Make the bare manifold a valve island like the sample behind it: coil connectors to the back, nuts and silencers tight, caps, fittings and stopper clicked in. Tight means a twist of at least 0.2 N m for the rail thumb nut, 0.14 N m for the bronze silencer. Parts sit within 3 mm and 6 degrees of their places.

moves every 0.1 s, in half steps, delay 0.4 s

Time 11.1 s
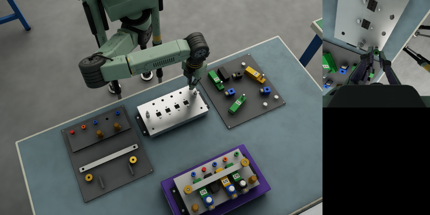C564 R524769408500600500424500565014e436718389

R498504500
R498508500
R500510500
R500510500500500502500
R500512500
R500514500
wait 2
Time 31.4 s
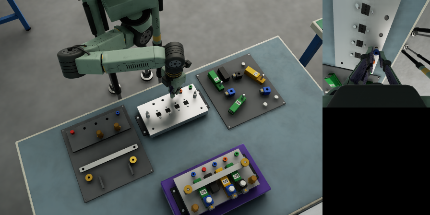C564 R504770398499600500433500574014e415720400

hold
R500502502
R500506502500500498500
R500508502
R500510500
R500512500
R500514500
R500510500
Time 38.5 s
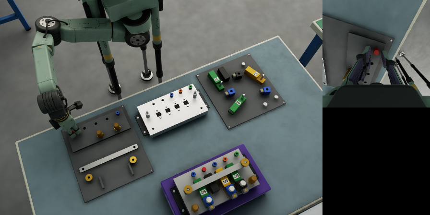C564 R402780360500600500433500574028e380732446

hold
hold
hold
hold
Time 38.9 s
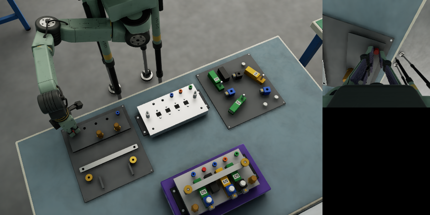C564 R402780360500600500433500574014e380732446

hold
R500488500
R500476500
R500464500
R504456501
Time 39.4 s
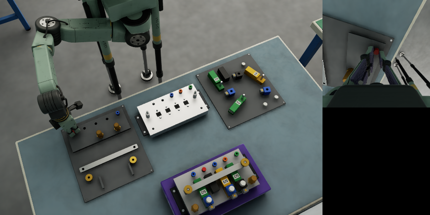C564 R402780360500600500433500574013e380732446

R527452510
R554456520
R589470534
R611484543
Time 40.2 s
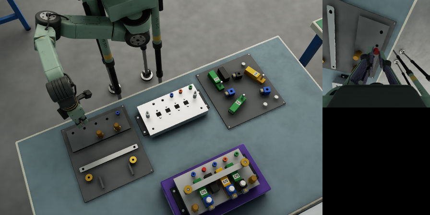C564 R420766366499600499433500574013e383724446

R629502547
R627502548e527496434
R629500549e537496421
R627500548e544502411
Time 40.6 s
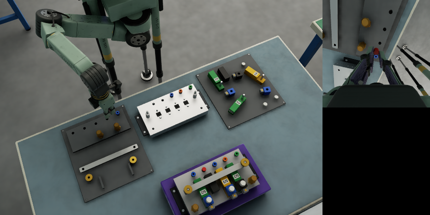C564 R446765376499600499433500574013e386720441

R627502548e557498406
R622506545e566500406
R597514536e560510418
R565520523e542510445
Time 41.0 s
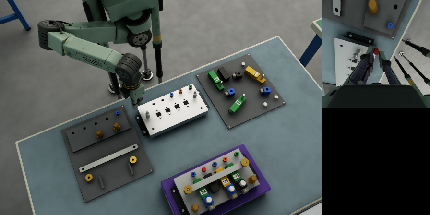C564 R473766386499600500433500574013e393719425

R533518510e521506474
R511512503e506504492
hold
hold
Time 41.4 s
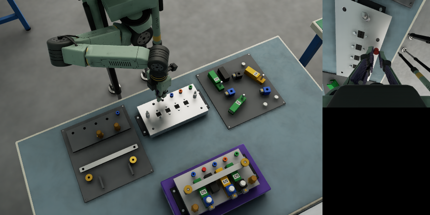C564 R493768394499600500433499574013e405719409

hold
hold
hold
hold
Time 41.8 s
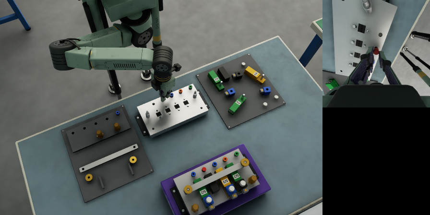C564 R495770394500600500433500574013e406719408

hold
R502504500
R502508501
R502510501
R500512500
R498514500
R500514500
R500510500
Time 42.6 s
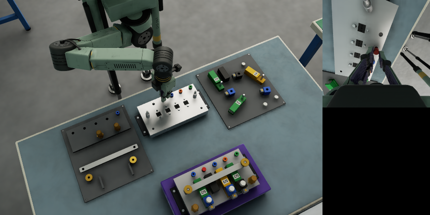C564 R495771394500600500433500574013e406720407

hold
hold
R500512500
R502520500
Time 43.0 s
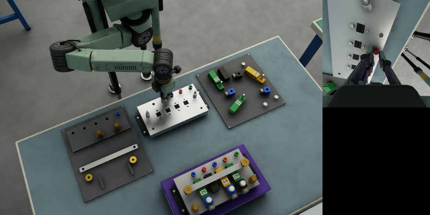C564 R495773394500600500433500574013e406721407

R502524500
R502524500
hold
hold
hold
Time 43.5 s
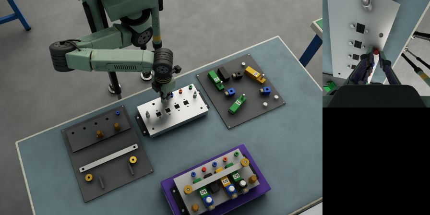C564 R495773394500600499433500574013e406721407

R500516500
R502506500
R502500501
R502498501
R502496501
hold
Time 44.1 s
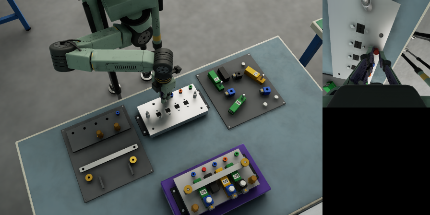C564 R495773394499600500433500574013e406721407

hold
R502496501500500498510
hold
hold
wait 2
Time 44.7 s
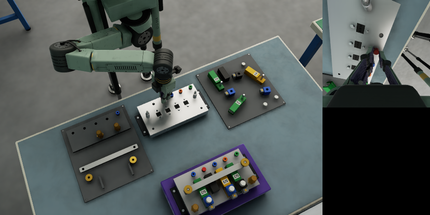C564 R495773394500600500433500574014e406721407

hold
hold
hold
R500488500502500501500
R496474499502500501504
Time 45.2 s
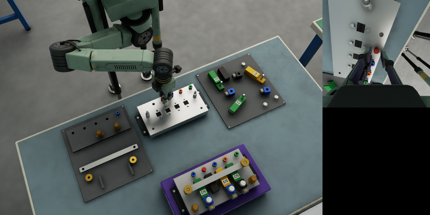C564 R495773395500600500433500574024e406721407

R475470492
R451476485
R420484476
R394494468
R380500465e431520589
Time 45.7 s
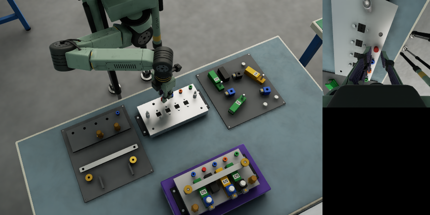C564 R493769394500600501433499574028e405720409

R378504464e439508597
R380512465e453498596
R387526468e462508581
R416534475e474516554
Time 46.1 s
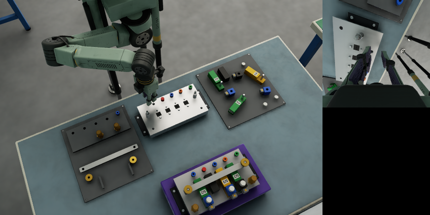C564 R473767388501600501433500574028e392727422

R451536485
R480526493
R493516498
hold
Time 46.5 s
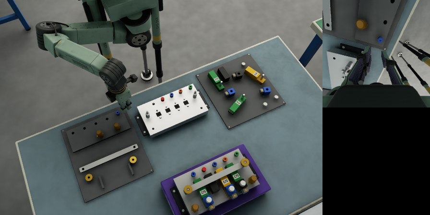C564 R450771381500600501433500574028e383729439

hold
hold
hold
hold
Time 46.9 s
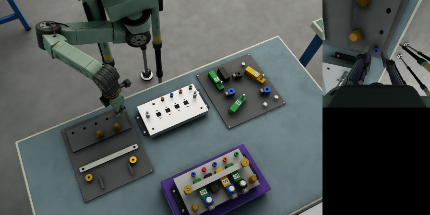C564 R447775380500600501433499574028e382731440

R500508502
R502516501498500499500
R502520501
R500518500
R500512500
R500506500
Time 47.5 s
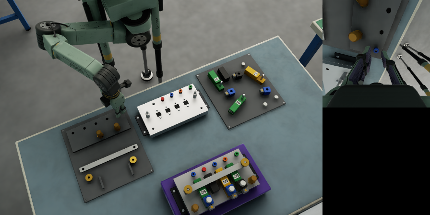C564 R448777381500600500433500574028e382732440

hold
hold
R500500500500500500472
hold
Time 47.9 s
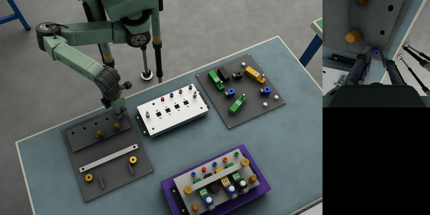C564 R448779381500600500433500574028e381734440

hold
hold
hold
hold
hold
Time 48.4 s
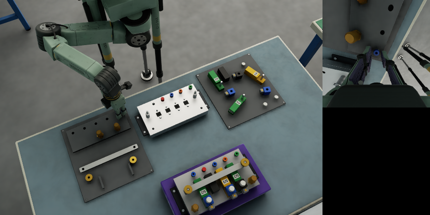C564 R447780381500600500433500574020e381734441

hold
hold
hold
R500488500
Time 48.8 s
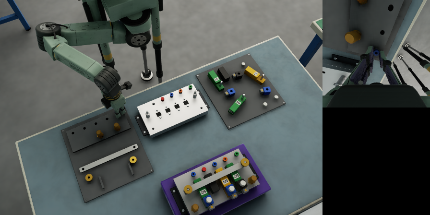C564 R447780381500600500433500574014e381734441

R500476500
R500464500
R504456501
R524454506
R552460512
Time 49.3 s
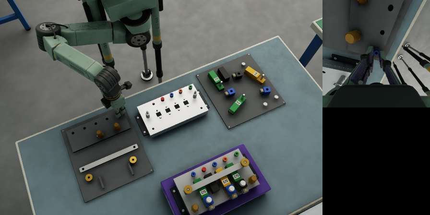C564 R447778381500600500433501574014e381733441

R585472521
R609484527e544450442
R620494529
R616502530e555484415
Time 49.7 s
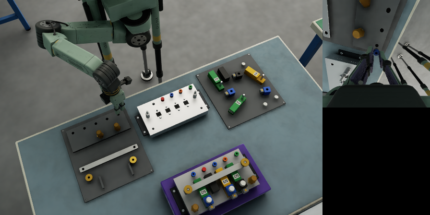C564 R451769381500600499433501574014e384727438

R590514524e545506423
R561520514
R531518507
R511512503
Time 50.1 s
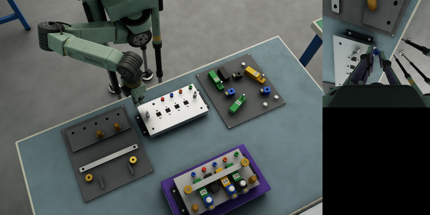C564 R474766387499600499433500574014e395718423

R500506500
hold
hold
hold
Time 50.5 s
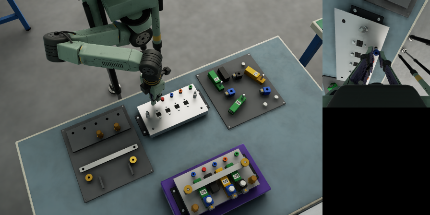C564 R485769390500600500433500574014e399719416

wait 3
R500504500500500502500
R500508498
R501510498
R502510500
R500512500
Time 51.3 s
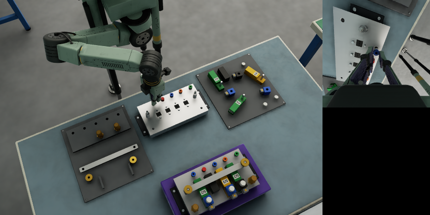C564 R485770390500600500433500574014e399719416

R498514500
R500510500
R500504500
hold
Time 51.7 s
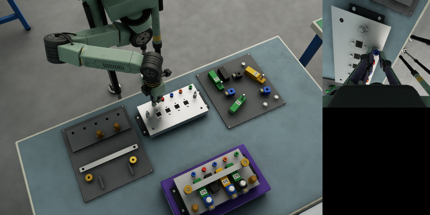C564 R485772390499600500433500574014e399720415

hold
R500512500
R500520500
R500524500
R500524500
R500524498
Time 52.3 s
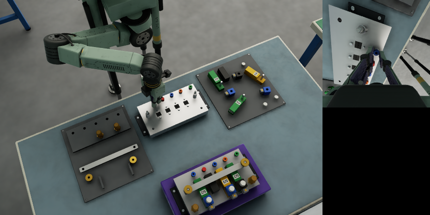C564 R485773390499600500433500574014e399720415

hold
hold
R500514500
R500504500
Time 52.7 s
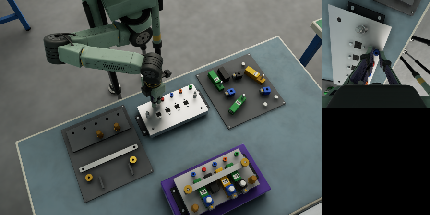C564 R485774390499600499433500574014e399720415

R500500500
R500496500
hold
hold
hold
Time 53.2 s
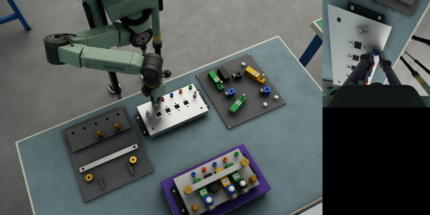C564 R485774390499600500433500574014e399721415

R500496500502500500510
R500496500502500500509
R500496500500500500500
hold
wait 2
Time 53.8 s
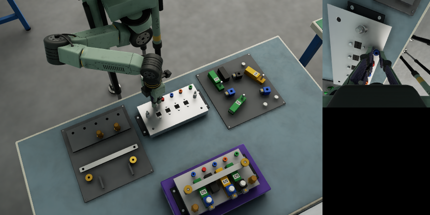C564 R485773390500600500433499574023e399721415

R500488500
R500472500
R500454500
R498444499500498500512
R481448488500484500500
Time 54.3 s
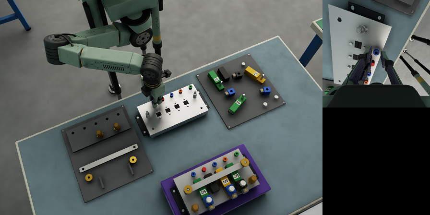C564 R485772390500600500433500574023e399720415

R458460473500468500500
R431472453500454500500e470540513
R412486441500444500500e466528531
R400500436500440500500e464512548
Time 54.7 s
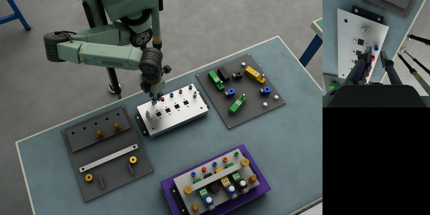C564 R485763389500600500432500573025e399718416

R398514436500438502500e469500551
R405528439500440502500e474512537
R415540445499444502500e479520526
R437546460498454500500e485514522
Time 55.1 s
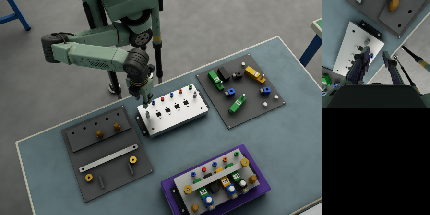C564 R469757379501600500410501544035e392724423

R464544478498466500500e489514513
R485532489499482502500
R497516497
R500506500
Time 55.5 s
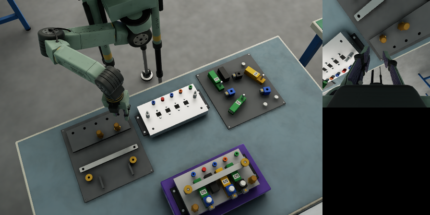C564 R449765366501600501400501500035e388727429

R500502500
hold
hold
hold
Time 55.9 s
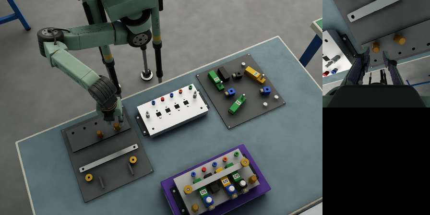C564 R447769365500600501400500492035e387729429

R500510500500498498500
R502522500
R502532500
R500534500
R500530500
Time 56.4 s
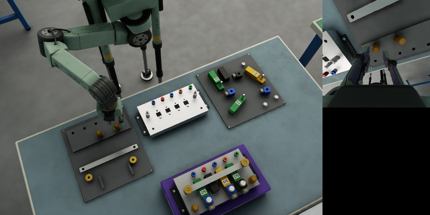C564 R447770365500600500400500492035e387729429

R500522500
R500514500
R500506500
hold
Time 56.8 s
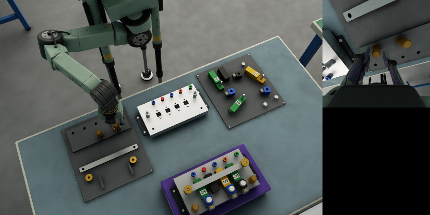C564 R447777365500600500400500492035e386733429

R500502500
R500502500500500500465
hold
hold
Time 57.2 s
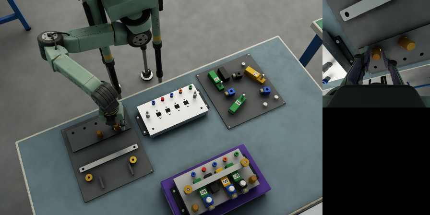C564 R447779365500600500400500492035e385734429

hold
hold
hold
hold
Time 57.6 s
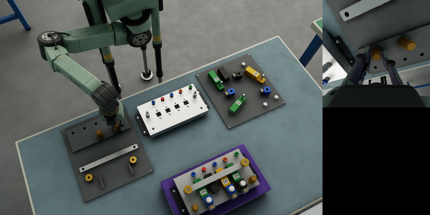C564 R447779365500600500400500492022e385734429

hold
hold
hold
R500486500
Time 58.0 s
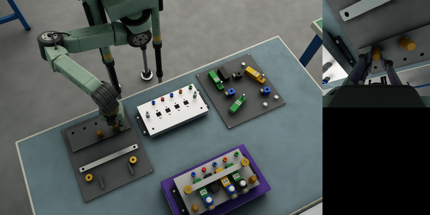C564 R447779365500600500400500492021e385734429

R500470500
R500452500
R504442501500498500500
R522430505500486500500
R546424512500472500500
R578428518500462502500e538456462
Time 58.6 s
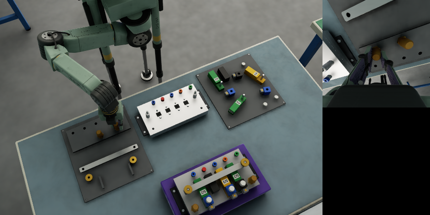C564 R447775365500600500400500492021e386731429

R603442525500460502500e547458449
R620456529500456500500e555464439
R624470530500456498500e561474436
R628484529500456498500e570478432
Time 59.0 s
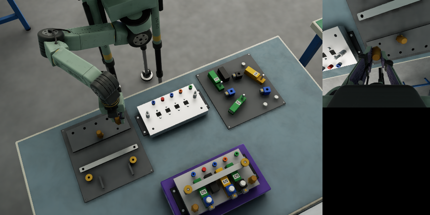C564 R454760366500600500402500478021e391724424

R631492530500456500500e578482430
R626500529502456500500e583486433
R628508529501456498500e589490435
R624520528500458498500e591496441
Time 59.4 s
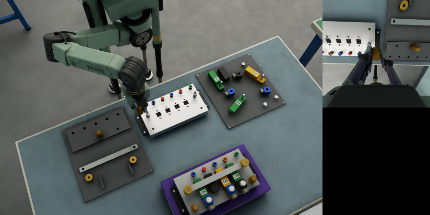C564 R479751372500600499414500448021e405717411

R624532530500456498500e595504442
R618546527500456498500e597528440
R604558522500460498500e592556437
R572564516500468498500e563556454
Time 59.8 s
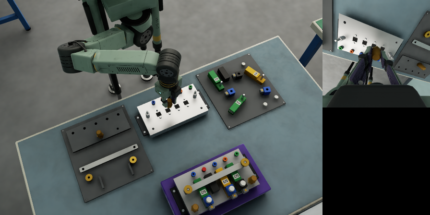C564 R509752379499600500438500421021e424714397

R539558507500476498500e531542474
R513538503
R504518499500496498500
hold
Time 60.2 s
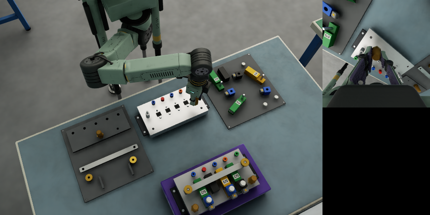C564 R530762384499600500461500408021e443722385

hold
R498500500
hold
hold
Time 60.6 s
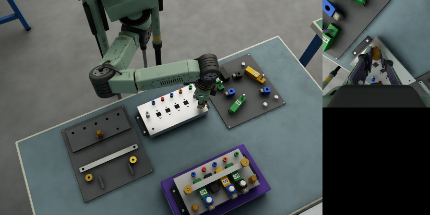C564 R533769385500600500469500405021e444726383

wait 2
R501506498
R501510498500502502500
R501512498
R500510500500500500500
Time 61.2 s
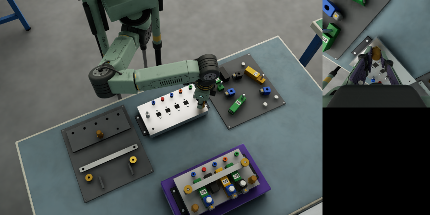C564 R533769385500600500469500405021e444726383

R500510500
R500508500
R500506500
R500504500
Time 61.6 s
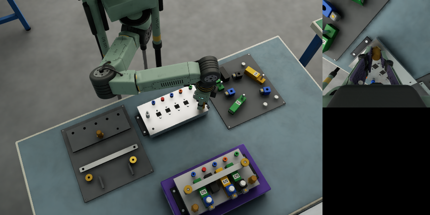C564 R533771384500600500468500405021e444726383

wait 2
R500504502500548500500
R503502503500596500500
R503502503500618500500
R505502503500618500500e502480508
